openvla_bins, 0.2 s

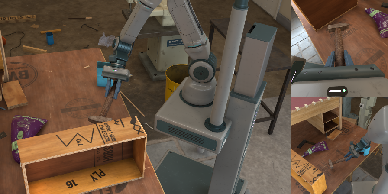R -147 -6 1708, -20 97 -13, -97 -18 17, 29. Camera 1137, 6 -80 -59

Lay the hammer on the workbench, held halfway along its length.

99 104 139 128 128 128 0
